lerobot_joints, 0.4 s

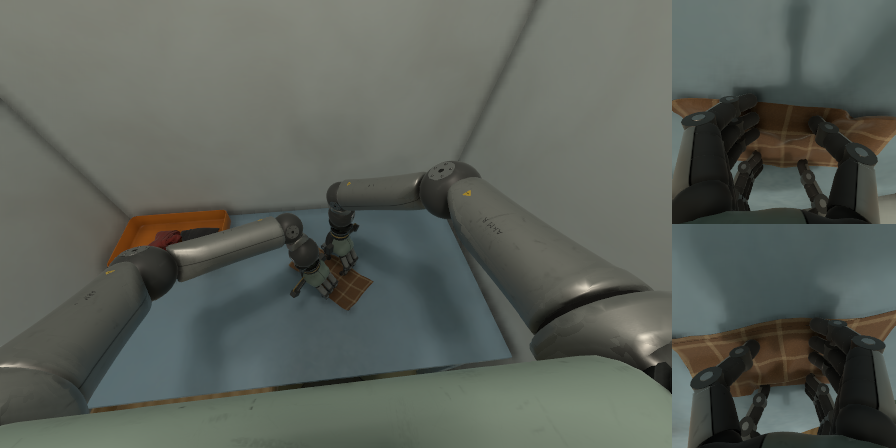R joints 77 4 -123 57 -55 14 -78, 542 -52 820, -13 7 -99, -68 -73 4, 57, tips 0 -38 145, 23 38 146, 0 37 147, -23 37 147. L joints 55 18 -87 82 -67 -31 10, 472 16 819, 7 -12 -99, 70 71 -4, 58, tips 0 39 145, 23 -39 146, 0 -37 147, -23 -37 146. Torso joints 871. Base. Head -6 53. Camera 129 -7 1590, 60 -6 -80, -10 -100 0
{"right_j1.pos": 76.7, "right_j2.pos": 3.9, "right_j3.pos": -123.2, "right_j4.pos": 57.2, "right_j5.pos": -54.6, "right_j6.pos": 14.3, "right_j7.pos": -77.5, "right_grip.pos": 45, "right_thumb_x.pos": 0.0, "right_thumb_y.pos": -38.1, "right_thumb_z.pos": 144.7, "right_index_x.pos": 23.0, "right_index_y.pos": 37.5, "right_index_z.pos": 146.5, "right_middle_x.pos": 0.0, "right_middle_y.pos": 36.9, "right_middle_z.pos": 146.7, "right_ring_x.pos": -23.0, "right_ring_y.pos": 37.0, "right_ring_z.pos": 146.5, "left_j1.pos": 54.8, "left_j2.pos": 17.8, "left_j3.pos": -86.8, "left_j4.pos": 81.8, "left_j5.pos": -66.7, "left_j6.pos": -31.3, "left_j7.pos": 9.9, "left_grip.pos": 46, "left_thumb_x.pos": 0.0, "left_thumb_y.pos": 38.5, "left_thumb_z.pos": 144.9, "left_index_x.pos": 23.0, "left_index_y.pos": -38.6, "left_index_z.pos": 146.3, "left_middle_x.pos": 0.0, "left_middle_y.pos": -37.0, "left_middle_z.pos": 146.6, "left_ring_x.pos": -23.0, "left_ring_y.pos": -36.8, "left_ring_z.pos": 146.5, "t1.pos": 871.3, "forward.pos": 0.0, "left.pos": 0.0, "turn_left.pos": 0.0, "pan.pos": -5.7, "tilt.pos": 52.6}

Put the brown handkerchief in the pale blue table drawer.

{"right_j1.pos": 76.4, "right_j2.pos": 3.3, "right_j3.pos": -123.7, "right_j4.pos": 56.0, "right_j5.pos": -55.0, "right_j6.pos": 15.1, "right_j7.pos": -77.8, "right_grip.pos": 26, "right_thumb_x.pos": 0.0, "right_thumb_y.pos": -22.3, "right_thumb_z.pos": 142.4, "right_index_x.pos": 23.0, "right_index_y.pos": 27.5, "right_index_z.pos": 145.6, "right_middle_x.pos": 0.0, "right_middle_y.pos": 26.7, "right_middle_z.pos": 145.9, "right_ring_x.pos": -23.0, "right_ring_y.pos": 26.9, "right_ring_z.pos": 145.8, "left_j1.pos": 54.6, "left_j2.pos": 17.7, "left_j3.pos": -86.9, "left_j4.pos": 81.4, "left_j5.pos": -66.3, "left_j6.pos": -31.2, "left_j7.pos": 9.6, "left_grip.pos": 26, "left_thumb_x.pos": 0.0, "left_thumb_y.pos": 22.7, "left_thumb_z.pos": 142.7, "left_index_x.pos": 23.0, "left_index_y.pos": -26.5, "left_index_z.pos": 145.5, "left_middle_x.pos": 0.0, "left_middle_y.pos": -26.7, "left_middle_z.pos": 145.9, "left_ring_x.pos": -23.0, "left_ring_y.pos": -26.6, "left_ring_z.pos": 145.8, "t1.pos": 871.0, "forward.pos": 0.0, "left.pos": 0.0, "turn_left.pos": 0.0, "pan.pos": -5.6, "tilt.pos": 52.7}
